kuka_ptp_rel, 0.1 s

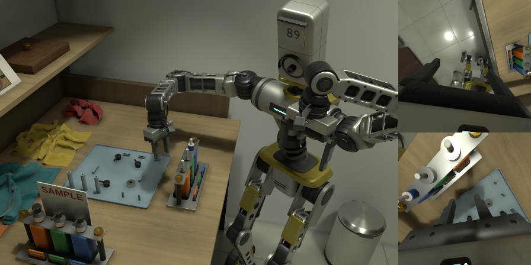R joints 68 64 -62 106 -91 98 -59, 415 -294 162, -3 11 -99, 99 17 -1, 44. L joints 155 43 -122 93 -46 105 -137, 370 236 443, 0 0 -100, 0 -100 0, 110. Torso joints 429. Base. Camera 1060 587 977, -57 -61 -55, -74 67 4

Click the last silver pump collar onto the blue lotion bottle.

R: PTP_REL {A1 -2.08, A2 -0.48, A3 0.00, A4 -5.05, A5 -1.10, A6 -4.12, A7 5.55}
